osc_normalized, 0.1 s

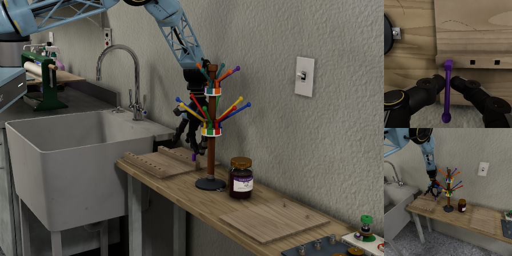R 737 347 73, 2 -13 -99, -46 88 -13, 6, tips 0 -16 176, 30 124 157, 0 13 179, -30 124 157. Camera 579 -1423 612, 7 96 -25, 100 -7 1

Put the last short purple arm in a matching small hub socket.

[0.000, 0.000, 0.000, 0.000, 0.000, 0.000, 1.00, 0.000, -0.005, -0.012, 0.000, 0.000, 0.000, 0.000, -0.013, -0.017, 0.000, 0.000, 0.007]
